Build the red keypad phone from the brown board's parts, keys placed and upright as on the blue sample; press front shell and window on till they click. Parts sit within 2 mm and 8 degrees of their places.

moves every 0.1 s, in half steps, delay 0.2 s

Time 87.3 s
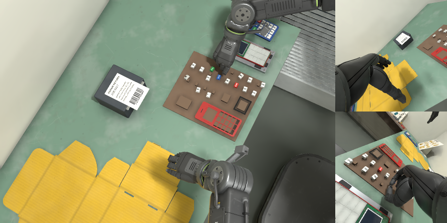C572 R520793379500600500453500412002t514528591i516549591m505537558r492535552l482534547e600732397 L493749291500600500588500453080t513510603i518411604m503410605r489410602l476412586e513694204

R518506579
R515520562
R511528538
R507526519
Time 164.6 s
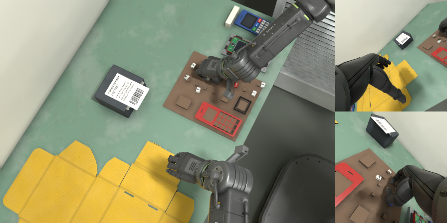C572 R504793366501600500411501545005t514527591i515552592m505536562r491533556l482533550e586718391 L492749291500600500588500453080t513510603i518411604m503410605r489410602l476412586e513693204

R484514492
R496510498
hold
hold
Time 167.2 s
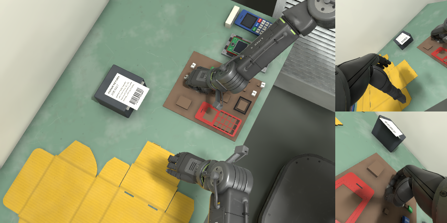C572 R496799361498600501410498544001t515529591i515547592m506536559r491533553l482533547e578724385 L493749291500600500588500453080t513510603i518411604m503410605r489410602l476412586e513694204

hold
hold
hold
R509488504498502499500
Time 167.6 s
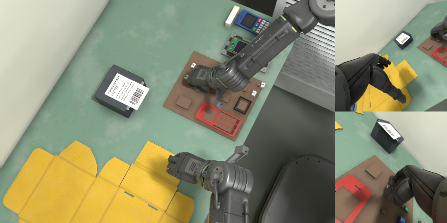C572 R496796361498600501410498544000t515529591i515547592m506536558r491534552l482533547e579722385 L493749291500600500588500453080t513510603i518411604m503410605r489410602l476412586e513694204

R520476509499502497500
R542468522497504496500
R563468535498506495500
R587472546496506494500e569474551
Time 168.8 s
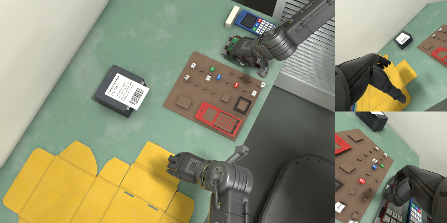C572 R532789380506600496414507551000t515529591i515547592m506536558r491534552l482533547e610715402 L493749291500600500588500453080t513510603i518411604m503410605r489410602l476412586e513695204

R527524513499502497500e518510504
R513520504e504510502
R506514501e498506499
R504510500e496504500
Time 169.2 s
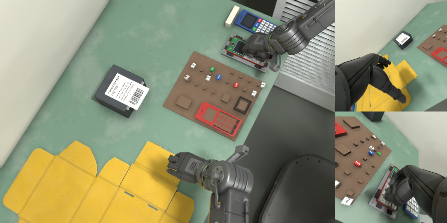C572 R540794384507600495415509552000t515529591i515547592m506536558r491534552l482533547e620716404 L493749291500600500588500453080t513510603i518411604m503410605r489410602l476412586e513694204

R503506499
R501504498
R497500496
R497500496
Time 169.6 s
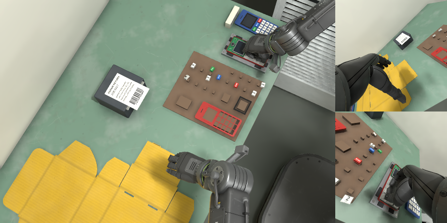C572 R541796384508600495415509553000t515529591i515547592m506536558r491534552l482533547e620717404 L493749291500600500588500453080t513510603i518411604m503410605r489410602l476412586e513694204

R497500496
R499500497
hold
hold
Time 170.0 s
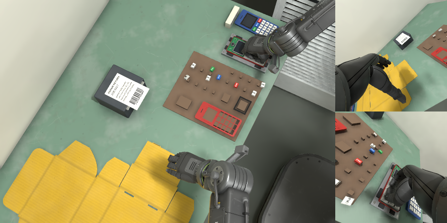C572 R540796384508600495415509553000t515529591i515547592m506536558r491534552l482533547e619717404 L493749291500600500588500453080t513510603i518411604m503410605r489410602l476412586e513694204

Rt500502499i500498499r500500499
Rt500501500i500499500r500500499
Rt500499500i500501500r500500501
Rt500498500i500502500r500500501
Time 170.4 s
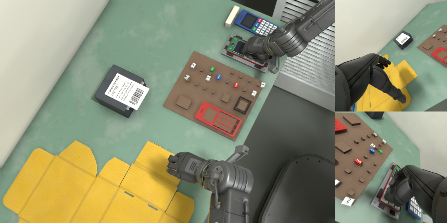C572 R540796384508600495415509553000t515529591i515547592m506536558r491534551l482533547e618717404 L493749291500600500588500453080t513510603i518411604m503410605r489410602l476412586e513694204

Rt500497500i500503500
Rt500497500i499503500
R501498498t500497500
Ri500501500
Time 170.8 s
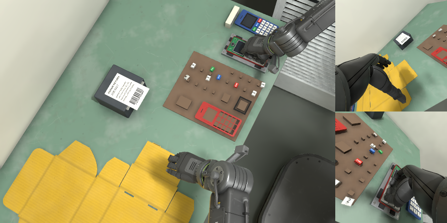C572 R540796384508600495415509553004t514527591i515550592m506536558r492534552l482533547e618717404 L493749291500600500588500453080t513510603i518411604m503410605r489410602l476412586e513694204

hold
R501492498t500501500i500501500m500500502r500500501l500500501
R500486500t500502500i500501499m500500503r500500502
R489480499m500500503l501499502
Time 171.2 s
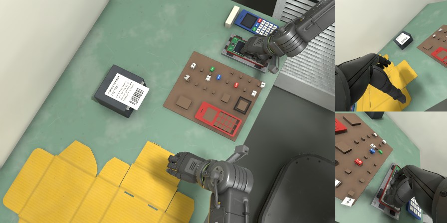C572 R540796384508600495415509553007t514525591i515551592m506536558r492534552l482533547e618717404 L493749291500600500588500453080t513510603i518411604m503410605r489410602l476412586e513694204

R477478498501502503500m500500502r500500502l501499502
R453478495503504504500m500500502l500500501
R430480493505506504500r500500501l500500501
R408484494504506506500r500500501
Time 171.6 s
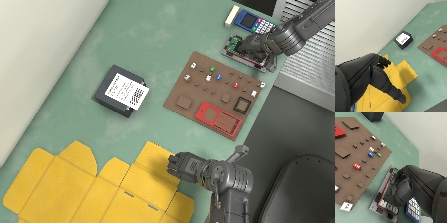C572 R537793384507600495416508553005t514527591i515552592m506536561r492534554l482532549e617716404 L493749291500600500588500453080t513510603i518411604m503410605r489410602l476412586e513694204

R393490493505508507500e402498469
R384494493505508507500
R382498492505508507500
R386504492505506507500
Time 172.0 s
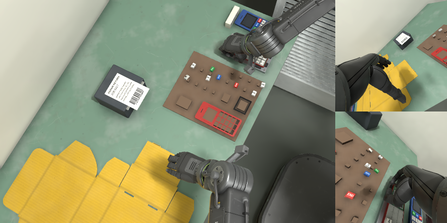C572 R520790383504600497418505557005t514527591i515552592m506536562r492534555l482532550e605716400 L493749291500600500588500453080t513510603i518411604m503410605r489410602l476412586e513694204

R397510493505506509500
R417514493503506508500e432520452
R438518495504504506500
R463518498
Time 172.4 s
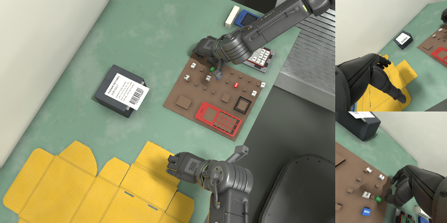C572 R502791382501600500420501560005t514527591i515552592m506536562r492534555l482532550e588718392 L492749291500600500588500453080t513510603i518411604m503410605r489410602l476412586e513694204

R482516500
R495510502
R500504500
hold
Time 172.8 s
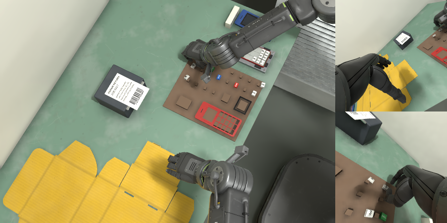C572 R493795382499600501421499561005t514527591i515552592m506536562r492534555l482532550e580721386 L492749291500600500588500453080t513510603i518411604m503410605r489410602l476412586e512693204

hold
hold
R499506497
R498512495
R498516495
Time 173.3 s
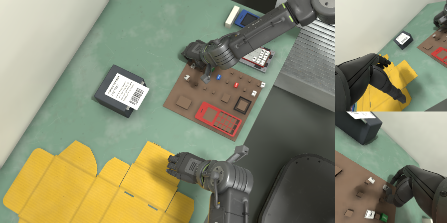C572 R493795382499600501421498561005t514527591i515552592m506536562r492534555l482532550e580722386 L493749291500600500588500453080t513510603i518411604m503410605r489410602l476412586e513693204

R501514498500502500500
R503508499
R503504499
hold
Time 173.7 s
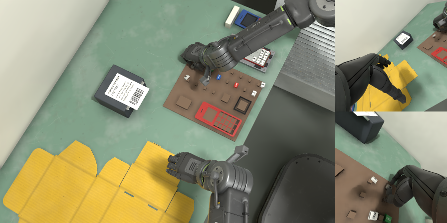C572 R493798381499600501421498561005t514527591i515552592m506536562r492534555l482532550e579723385 L492749291500600500588500453080t513510603i518411604m503410605r489410602l476412586e513693204

hold
hold
Rt500505500i500495500
hold
Ri500495500
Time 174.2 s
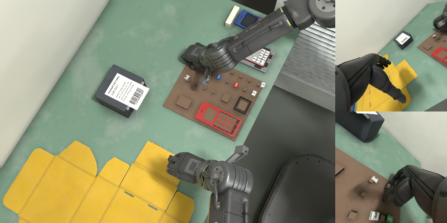C572 R493799381499600501421498562005t514527591i515552592m506536562r492534555l482532550e579724385 L492749291500600500588500453080t513510603i518411604m503410605r489410602l476412586e513693204

Rt500499499i500499499
Rt501501498i501497498m500500499r500500499l500501499
Rm500500498r500500498l500501498
R502496501t500502499m500500497
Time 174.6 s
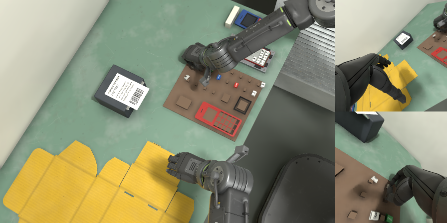C572 R493798381499600501421498562000t514529591i515549592m506536562r492534555l482532550e579724385 L493749291500600500588500453080t513510603i518411604m503410605r489410602l476412586e513693204

R502492501r500500498l501500498
R503486499m500500498r500500498
R503476499m500500498
R503474499
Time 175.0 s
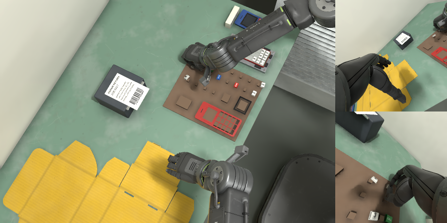C572 R493798381499600501421498562000t515529590i516548591m506536559r492534553l482533547e579724385 L492749291500600500588500453080t513510603i518411604m503410605r489410602l476412586e513693204

hold
hold
hold
hold
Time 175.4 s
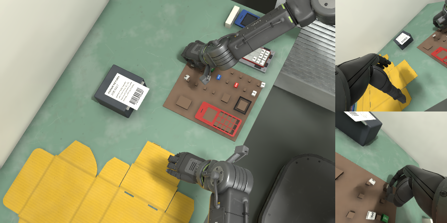C572 R493794381499600501421498562000t514529590i516548591m506536558r492534552l482533547e580722386 L493749291500600500588500453080t513510603i518411604m503410605r489410602l476412586e513693204

R513490502500498500500
R525480503499496497500
R549474508498494495500
R574474511498494495500e555468542
R600478514496494494500
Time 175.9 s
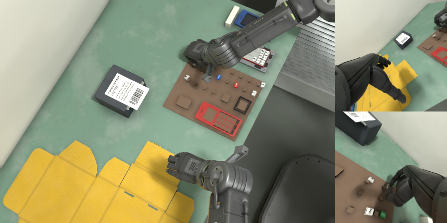C572 R495793381500600501421499561000t514529590i516548591m506536558r492534552l482533547e581721387 L492749291500600500588500453080t513510603i518411604m503410605r489410602l476412586e513693204

R616482518497494492500
R625490517497492492500
R626496518497492492500
R625502517497492492500
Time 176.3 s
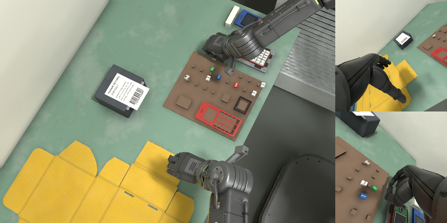C572 R512789384503600500418502558000t514529590i516548591m506536558r492534552l482533547e594716396 L493749291500600500588500453080t513510603i518411604m503410605r489410602l476412586e513693204

R618508517496494489500e598494527 Le499500502
R600516513497494492500e580500518
R578522508497496492500e563504512
R552524507e537506506
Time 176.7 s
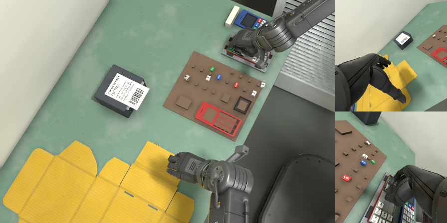C572 R534789387507600499416507554000t514529590i516548591m506536558r492534552l482533547e613715403 L493749291500600500588500453080t513510603i518411604m503410605r489410602l476412586e513693204

R531524504499498497500
R515518501
R507514499
R504512500
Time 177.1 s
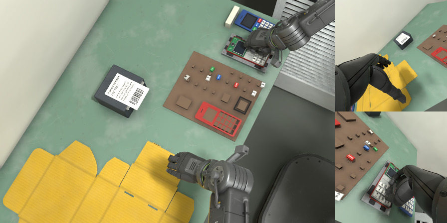C572 R542794388509600498415509552000t514529590i516548591m506536558r492534552l482533547e622715404 L493749291500600500588500453080t513510603i518411604m503410605r489410602l476412586e513693204

R503508499
R502504496
R498500495
R495500496t502503499r500501499l500501499
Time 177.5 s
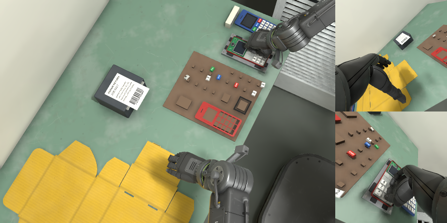C572 R543796389510600498415509552000t514529590i516548591m506536558r492534552l482533547e622716404 L493749291500600500588500453080t513510603i518411604m503410605r489410602l476412586e513693204

hold
R499500497
hold
R501500498
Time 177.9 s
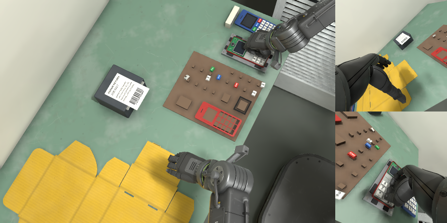C572 R542796388510600498415509552000t515529590i516548591m506536558r492535551l482534546e621717404 L493749291500600500588500453080t513510603i518411604m503410605r489410602l476412586e513693204

hold
hold
hold
hold
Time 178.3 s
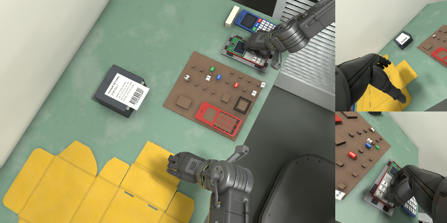C572 R542796388510600498415509552000t516529590i516548591m506536558r492535551l482534546e621717404 L493749291500600500588500453080t513510603i518411604m503410605r489410602l476412586e513693204

Rt500501500i500499500
Rt499500500i500499500
Rt500499500i500501500
Rt500498500i500502500
hold
